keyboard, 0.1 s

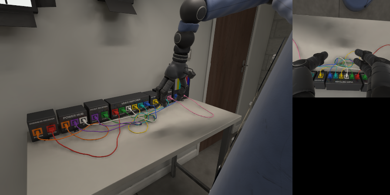R 114 242 679, -12 98 14, -82 -1 -58, 79, tips 0 -52 177, 15 50 178, -15 50 178. Base. Camera 423, 0 33 95, 100 0 0

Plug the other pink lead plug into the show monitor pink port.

> d1
